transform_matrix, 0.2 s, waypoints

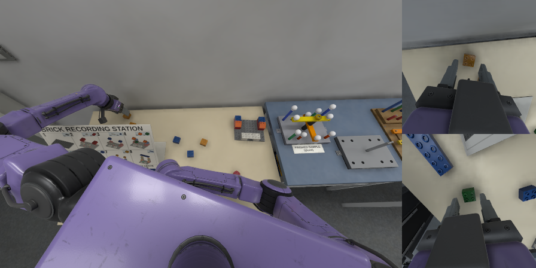R 167 150 48, 0 0 -100, 98 19 0, 50. L 400 582 61, 25 3 -97, 11 -99 0, 50. Base. Head 20 64. Camera 108 22 757, 41 15 -90, 34 -94 0
right matrix: -0.195 0.981 0.003 0.167 0.981 0.195 -0.004 0.150 -0.004 0.002 -1.000 0.048; gripper: 0.050
left matrix: 0.962 0.114 0.247 0.400 0.111 -0.993 0.029 0.582 0.249 0.000 -0.969 0.061; gripper: 0.050
base: 0.000 0.000 0.000
head: 0.351 1.122

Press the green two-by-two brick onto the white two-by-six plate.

right matrix: -0.200 0.980 0.003 0.167 0.980 0.200 -0.003 0.150 -0.004 0.002 -1.000 0.020
left matrix: 0.962 0.114 0.247 0.400 0.111 -0.993 0.029 0.582 0.249 0.000 -0.969 0.060
head: 0.335 1.117
